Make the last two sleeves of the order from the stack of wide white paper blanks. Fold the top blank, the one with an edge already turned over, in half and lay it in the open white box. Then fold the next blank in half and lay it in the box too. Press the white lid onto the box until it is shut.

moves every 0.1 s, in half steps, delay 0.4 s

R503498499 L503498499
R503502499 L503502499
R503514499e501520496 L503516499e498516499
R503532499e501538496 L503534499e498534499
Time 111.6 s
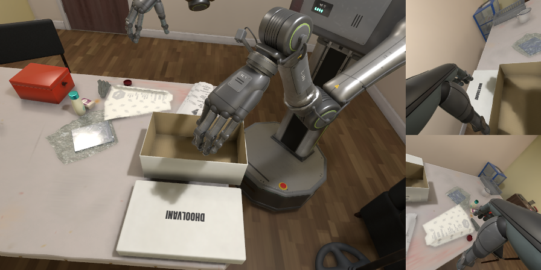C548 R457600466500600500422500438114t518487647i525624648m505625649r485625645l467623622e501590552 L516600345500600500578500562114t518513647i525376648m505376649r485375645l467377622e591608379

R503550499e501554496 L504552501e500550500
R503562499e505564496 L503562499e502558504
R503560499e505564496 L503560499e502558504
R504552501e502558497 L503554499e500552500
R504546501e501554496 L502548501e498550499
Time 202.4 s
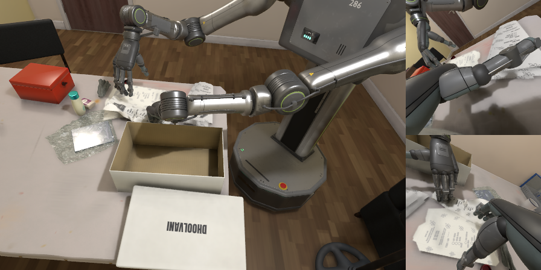C548 R440643450514599504463509407114t517487647i525624648m504624649r485625645l467623622e497621525 L475659401495600503540505408083t646476550i525375648m505375649r485375645l468417630e567599386

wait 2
R494514505
R486530510
R485540512
R487538508
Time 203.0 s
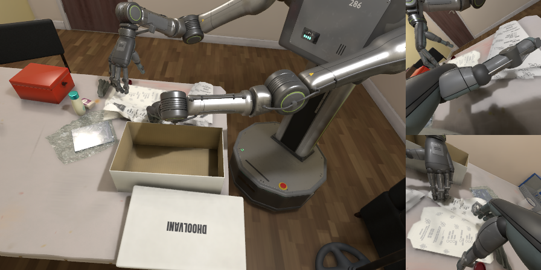C548 R437642451513599504463509407114t517487647i525624648m504624649r485625645l467623622e495618525 L476659401495600503540505408083t646476550i525375648m505375649r485375645l468417630e567599386

R493534507
R497532505 L507496500
R498530503 L506484502500500500500
R499528502 L506470502502500501500
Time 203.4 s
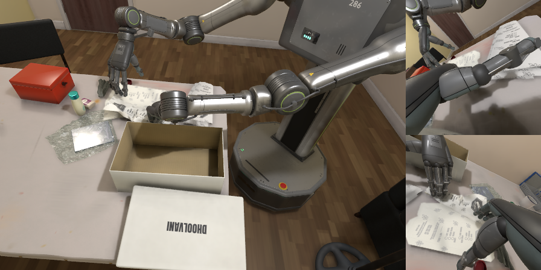C548 R435647452513599504463509407114t517487647i525624648m504624649r485625645l467623622e496619525 L475659401495600503540505409083t646476550i525375648m505375649r485375645l468417630e567599386

L505456503
L506450502503500502500
R503480499 L507444500
R503460499 L508442498
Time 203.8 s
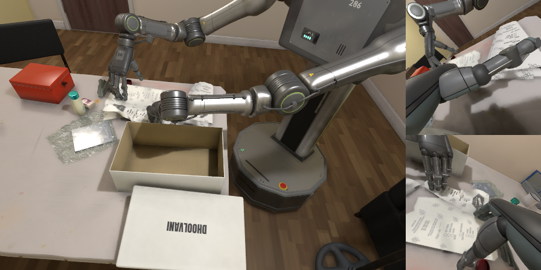C548 R434653453513599504463509407114t517487647i525624648m504624649r485625645l467623622e497621525 L476658401495600503540505409083t646476550i525375648m505375649r485375645l468417630e568600386

R503440499 L509442497498500499500
R505430496 L509448497
R511422491 L509464497
R520420482
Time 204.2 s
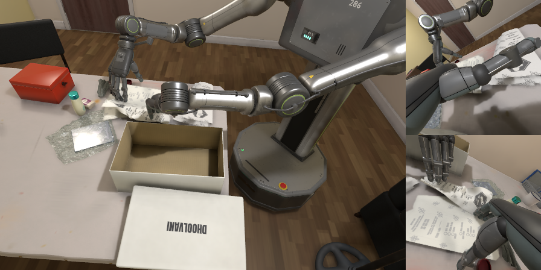C548 R434654453513599504463509407114t517487647i525624648m504624649r485625645l467623622e498622525 L476650401493600504540507409083t646476550i525376648m505375649r485375645l468417630e568601385

R523426477 L506492499
R523440480
R515460486
R509480494
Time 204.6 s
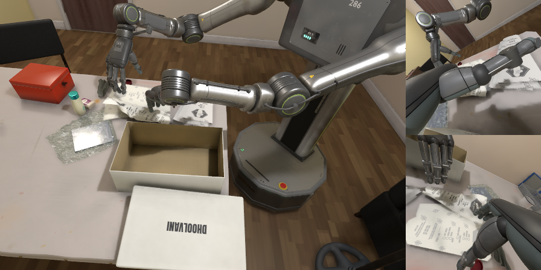C548 R434642452513599504463509407114t517487647i525624648m504624649r485625645l467623622e495617525 L477642401494600503540506409083t646476550i525376648m505375649r485375645l468417630e568601385

hold
hold
hold
hold
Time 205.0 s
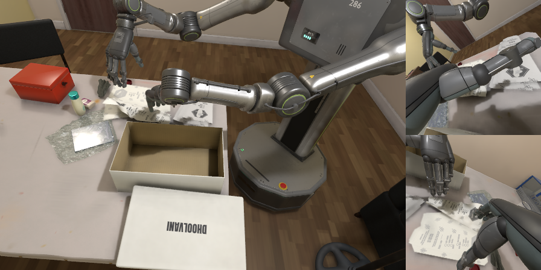C548 R437633449513599504463509407114t517487647i525624648m504624649r485625645l467623622e492614524 L477642400494600504540506409083t646476550i525376648m505375649r485375645l468417630e568600385

L503498499
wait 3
R498496492502498501500t500502501i500496501m500498500r500498500l500499501 L508476496
R495494482506496502500t500505501i500492501m500494500r500495500l500496502 L514454493500498500500
R492492476509496501500t500508501i500490500m500491500r500492500l500494503 L523424487500494500500
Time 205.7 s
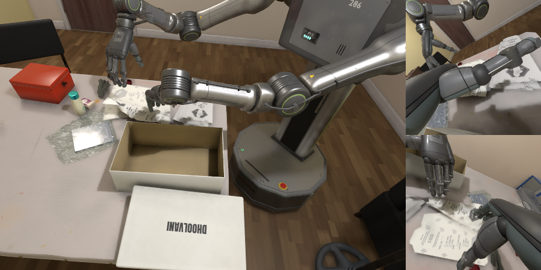C548 R437633449513599504463509407114t517487647i525624648m504624649r485625645l467623622e492613523 L477642400494600504540506409083t646476550i525376648m505375649r485375645l468417630e568600385

R492492473509496501500t500510501i500490500m500490500r500490500l500493504 L530406481502492501500
R492494473509496501500t500510500i500490500m500489500r500489500 L534394475502492501500
R491492474509496501500i500490500m500489500r500489500l500495502 L539396468503492499500
R489492473509496501500i500489500m500489500r500489500l500494502 L549410453503484499500
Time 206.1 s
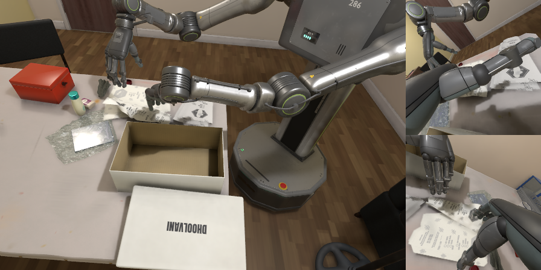C548 R437633448513599505464510407114t518489647i525620649m504622649r485623645l467621623e492613521 L477639400494600503540506409083t646476550i525376648m505375649r485375645l468417630e568600384

R489492473509496501500t500501498i500489500m500489500r500489500l500494502 L557430434504474501500
R490492472509496501500t500505500i500489500m500489500r500489500l500494501 L566456417503464502500
R492494473509496501500t500509500i500489500m500489500r500489500l499494500 L572476401503458502500
R491492474509496501500t500511500i500489500m500489500r500489500l499493499 L576488395504456501500
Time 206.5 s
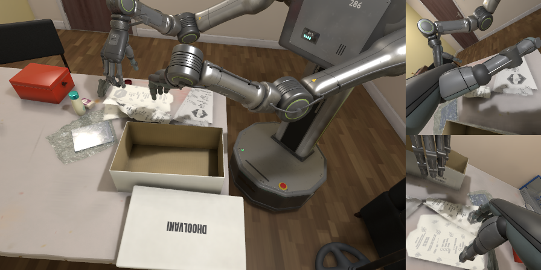C548 R435632443513599511466515407088t518502650i525607649m504609649r485610645l467612628e490611513 L482622396493600504545507411083t646476550i525376648m505375649r485375645l468417630e570601380

R491494474509496501500t500511500i500489500m500489500r500489500 L579492391504456501500
R492492473509496501500t500511500i500495500m500494500r500490500l500494499 L578494389504458501500
R491494474509496501500t500511500i500496500m500495500r500495500l500493500 L578494389503458502500
R492492473509496501500t500511500m500496500r500496500l500491500 L578494389503456502500
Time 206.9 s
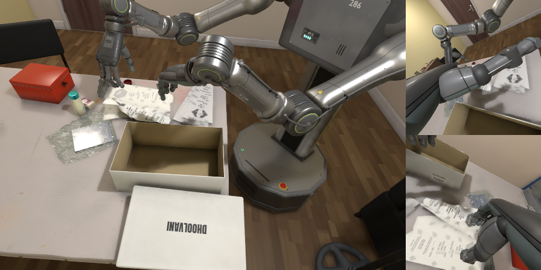C548 R432631439512598517469520407070t518506648i525593649m504595649r485596645l468601631e488609504 L492612383491599504561509421083t646476550i525376648m505375649r485375645l468417630e576609372

R492492473509496501500t500502500i500499500m501500500l500495500 L577494390503456502500
R491492474508496503500t501509498i500494498m500496499l500495500 L577492390503456502500
R489492473508496503500t500501500i500499500m500499500l500499500 L577492390503456502500
R491494474509496501500t500504500l500498500 L577492390503456502500
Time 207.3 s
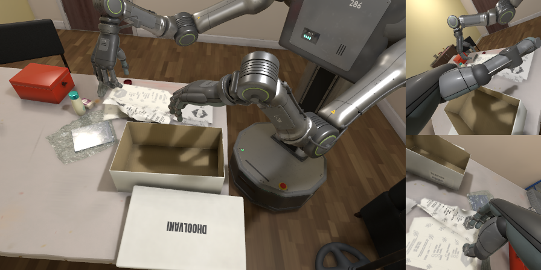C548 R430630435512597522471525408047t518519648i525583649m504585649r485584645l467592630e487605496 L505611363488599504579512440083t646476550i525376648m505375649r485375645l468417630e588617359

R491492474509496501500i500501500 L577494390503458502500
R492494473509496501500t501516497i499493498m500496499 L576494392503458502500
R492494473509496501500t500500501i500501500m500501500 L572494397503460502500
R491494474509496501500t500501500i500501501m500499500 L563494415502466501500
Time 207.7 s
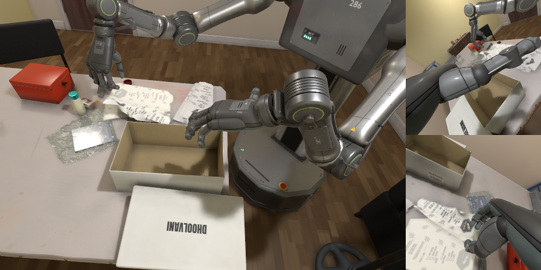C548 R428630430511596527473529408034t518528647i525579648m505581648r485582645l467585630e487601488 L518610344485599503592515464083t646476550i525376648m505375649r485375645l468417630e603622345

R491494477507496500500t499494502i500505502m500502501 L549494434502474501500
R494494484t500498500i500502500 L529496461500484500500
Ri500501500 L513496485500492500500
L504498498
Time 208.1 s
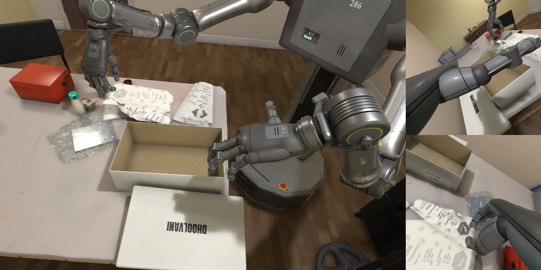C548 R426629426510594533475534410024t518536647i525577648m505579648r485582645l467585630e487596480 L530609325483599501598517489083t646476550i525376648m505375649r485375645l468417630e619622332

hold
hold
hold
hold
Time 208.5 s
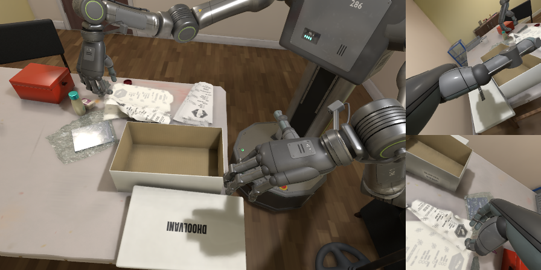C548 R424628423510593536477538410033t518530648i525581649m505581649r485582645l467585630e487591475 L537609316483598500598517501083t646476550i525376648m505375649r485375645l468417630e627621327

R503498502
L499498502
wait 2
R503498502
hold
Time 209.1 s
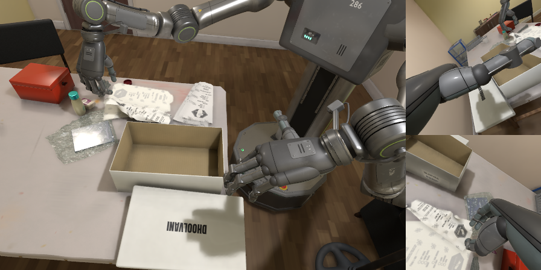C548 R424628423510593536477537410033t518530648i525581649m505581649r485582645l467585630e487591475 L537609316483598500598517501083t646476550i525376648m505375649r485375645l468417630e627621327

hold
R503498502t500496500i500503500m500504500r500504500l500503500 L489500519500506500500
R503498502502500501500t500493500i500507500m500507500r500507500l500507500 L476502539498516499500
R503500502503500499500t500490500i500510500m500510500r500510500l500510500 L456502569498528499500
R503502502504500498500t500489500i500511500m500511500r500511500l500510500 L438504591497536498500
R504502501502500497500l500507500 L428504606497542498500
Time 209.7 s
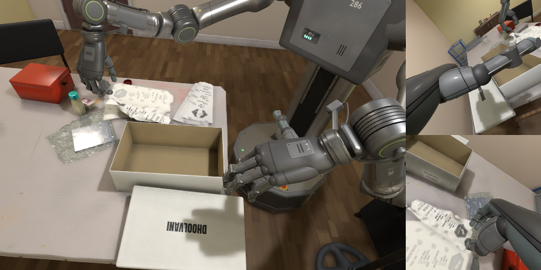C548 R424628423510593536477537410033t518530648i525581649m505581649r485582645l467585630e487592475 L536609316483598500598517501083t646476550i525376648m505375649r485375645l468417630e627621327

R504500501502500497500 L425504614497544498500
R506500502505500496500 L425504614497544498500
R506500502505500496500 L425504614497544498500
R507502500505500496500 L426504612497544498500
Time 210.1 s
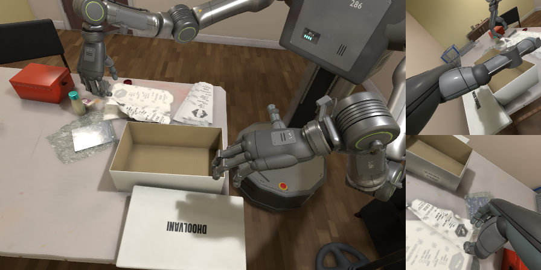C548 R425629423510592537477539411053t518520648i525591649m505591649r485592645l467595630e487591474 L529610326484599501598516487083t646476550i525376648m505375649r485375645l468417630e618622333

R507502500505500496500 L425504614496544499500
R507502500505500496500 L426506612497544498500
R506502502506500495500 L426504612497544498500
R506502502506500495500 L426504612497544498500
